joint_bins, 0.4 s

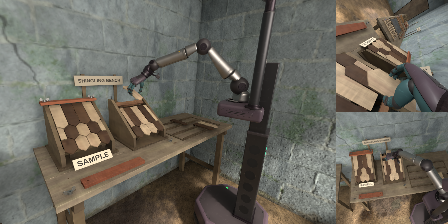R joints -31 47 -9 63 -138 -36 93, 673 361 1103, 39 -7 -92, 18 98 0, 53, tips 15 11 124, 24 79 125, 7 80 125, -10 43 56, -22 41 51. Torso joints 770. Base. Camera -170 1168 1264, 55 -80 -25, -82 -57 4

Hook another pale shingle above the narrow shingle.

122 169 125 90 131 138 133 101 128 128 128 128 128 128 128 128 128 128 128 128 128 128 128 128 128 128 128
